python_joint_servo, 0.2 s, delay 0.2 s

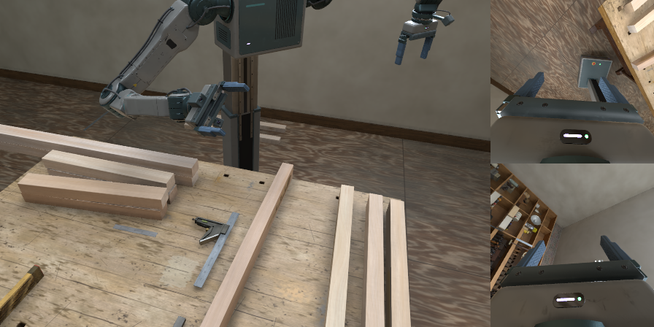R joints 0 51 119 -50 -5 -41, 606 -378 1344, 90 29 32, -43 72 55, 110. L joints -21 143 123 127 -45 28, 451 378 1280, 0 0 -100, 0 -100 0, 110. Torso joints 940. Camera 1279 -687 1743, -71 36 -60, 46 89 0
right.servo_j([0.002, 0.887, 2.069, -0.877, -0.086, -0.720])
right.gripper.move(0.110)
left.servo_j([-0.375, 2.501, 2.145, 2.225, -0.777, 0.483])
left.gripper.move(0.110)
torso.move(0.940)

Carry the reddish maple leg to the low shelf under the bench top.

right.servo_j([0.034, 0.648, 1.948, -0.675, -0.691, -0.090])
left.servo_j([-0.376, 2.502, 2.144, 2.226, -0.776, 0.482])
